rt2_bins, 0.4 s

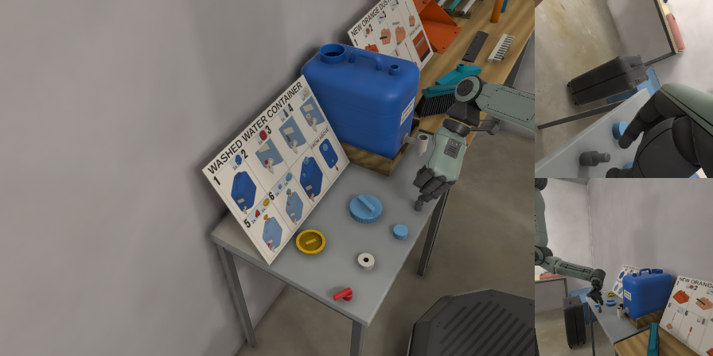R 371 65 77, 34 25 -91, -59 81 0, 16, tips 19 32 148, 20 81 150, 8 52 90, -13 49 80. Camera -21 787 935, 59 -38 -71, -62 -77 -10

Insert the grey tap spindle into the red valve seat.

0 128 129 117 128 129 127 221 128 128 128 128 128 128 128 128 128 128 128 128
